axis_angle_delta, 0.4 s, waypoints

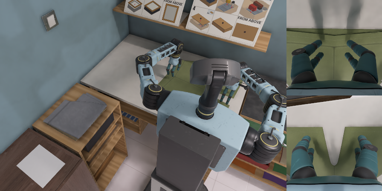R 558 -31 51, 0 0 -100, -100 4 0, 112, tips 19 -66 131, 19 66 131, -19 66 131, -19 -66 131. L 575 367 51, 0 0 -100, 100 -4 0, 59, tips 19 38 131, 19 -38 131, -19 -38 131, -19 38 131. Base. Camera -476 -71 1072, 55 36 -75, 54 -84 -2

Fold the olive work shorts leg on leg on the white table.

right position: 0.0 0.0 -3.7; rotation: 0.38 0.92 0.06 0.6; thumb: 0.0 0.0 0.0; index: 0.0 0.0 0.0; middle: 0.0 0.0 0.0; ring: 0.0 0.0 0.0
left position: 0.1 -0.1 -3.5; rotation: -0.51 -0.46 -0.72 0.7; thumb: 0.0 0.0 0.0; index: 0.0 -0.1 0.0; middle: 0.0 -0.1 0.0; ring: 0.0 0.1 0.0
